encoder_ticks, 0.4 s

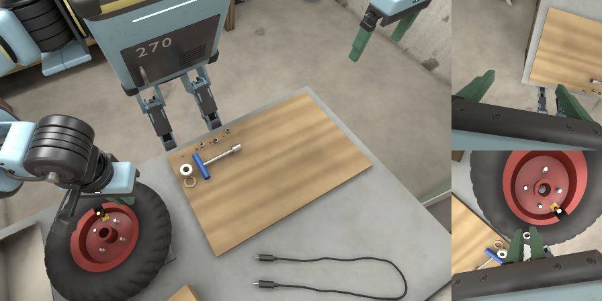R joints 128 59 -100 123 96 -86 91, 417 -258 122, 0 2 -100, -47 -88 -2, 12. L joints 139 68 -92 113 107 -105 48, 420 349 245, 0 0 -100, 0 -100 0, 110. Torso joints 422. Base. Camera 675 -144 620, -44 21 -87, 48 87 -3
3503,2720,905,3448,3143,1072,3084,12,3634,2818,996,3338,3263,859,2591,110,422,0,0,2048

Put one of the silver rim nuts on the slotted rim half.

3503,2772,881,3307,3129,1065,2887,0,3633,2818,995,3338,3263,859,2591,110,422,0,0,2048
